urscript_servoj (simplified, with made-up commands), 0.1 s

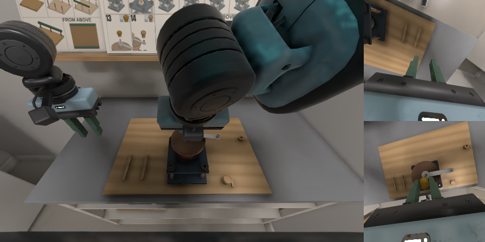R joints 139 17 -88 123 91 -91 -74, 384 -17 1112, 44 0 -90, 0 -100 0, 24. L joints 150 55 -114 121 111 -86 69, 407 252 1073, 0 -1 -100, -14 99 0, 29. Torso joints 438. Base. Head 0 46. Camera 177 0 1351, 70 0 -72, 0 -100 0
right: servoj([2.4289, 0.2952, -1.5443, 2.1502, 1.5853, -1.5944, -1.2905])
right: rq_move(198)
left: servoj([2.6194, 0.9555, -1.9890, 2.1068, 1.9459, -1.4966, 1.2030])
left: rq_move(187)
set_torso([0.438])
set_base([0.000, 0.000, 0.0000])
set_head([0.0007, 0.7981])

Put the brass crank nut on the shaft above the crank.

right: servoj([2.4215, 0.3026, -1.5502, 2.1389, 1.5749, -1.5908, -1.3102])
right: rq_move(255)
left: servoj([2.6189, 0.9547, -1.9891, 2.1058, 1.9459, -1.4963, 1.2028])
set_head([0.0007, 0.7959])
